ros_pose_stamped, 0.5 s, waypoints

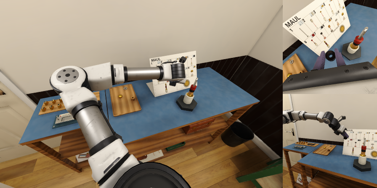R 806 -47 244, 74 -7 -67, -10 -100 0, 30. Base. Head 13 44. Camera 250 19 631, 70 16 -69, 23 -97 0
pose: {position: {x: 0.8060, y: -0.0470, z: 0.2438}, orientation: {x: 0.913, y: -0.045, z: 0.404, w: 0.019}}
gripper: {position: 0.0303}
base: {forward: 0.0000, left: 0.0000, turn_left: 0.000}
head: {pan: 0.230, tilt: 0.767}

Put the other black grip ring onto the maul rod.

pose: {position: {x: 0.8530, y: -0.1798, z: 0.2821}, orientation: {x: 0.905, y: -0.131, z: 0.399, w: 0.061}}
gripper: {position: 0.0000}
base: {forward: -0.0002, left: 0.0000, turn_left: 0.000}
head: {pan: 0.229, tilt: 0.767}
